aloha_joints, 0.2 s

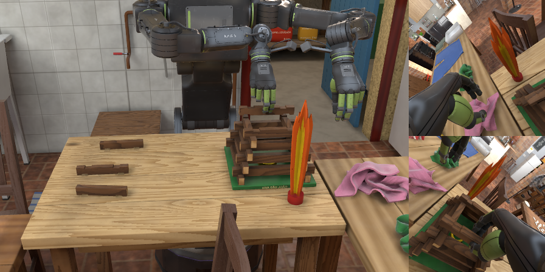R joints 88 -10 -92 96 52 -98 104, 395 162 184, 0 0 -100, 100 0 0, 13, tips 15 33 123, 23 61 125, 6 61 125, -10 43 56, -22 41 51. L joints 81 67 -76 103 65 -68 41, 535 338 221, -1 0 -100, -100 -2 1, 30, tips 15 -24 124, 24 -69 125, 6 -70 125, -10 -40 66, -22 -40 59. Torso joints 444. Base. Camera 1632 -93 733, -89 4 -46, 5 100 -1
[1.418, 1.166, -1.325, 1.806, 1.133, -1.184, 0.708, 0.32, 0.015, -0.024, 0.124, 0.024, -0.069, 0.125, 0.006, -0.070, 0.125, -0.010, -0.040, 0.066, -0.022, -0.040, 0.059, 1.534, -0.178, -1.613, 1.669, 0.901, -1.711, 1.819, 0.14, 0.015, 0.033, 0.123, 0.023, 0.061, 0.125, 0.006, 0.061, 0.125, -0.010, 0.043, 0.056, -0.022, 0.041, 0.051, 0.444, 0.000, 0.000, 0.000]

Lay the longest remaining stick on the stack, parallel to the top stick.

[1.413, 1.167, -1.326, 1.807, 1.129, -1.178, 0.709, 0.31, 0.015, -0.025, 0.124, 0.024, -0.069, 0.125, 0.006, -0.070, 0.125, -0.010, -0.040, 0.065, -0.021, -0.040, 0.059, 1.507, -0.178, -1.610, 1.669, 0.876, -1.718, 1.812, 0.00, 0.016, 0.047, 0.119, 0.022, 0.054, 0.122, 0.006, 0.054, 0.122, -0.010, 0.044, 0.055, -0.021, 0.041, 0.051, 0.447, 0.000, 0.000, 0.000]
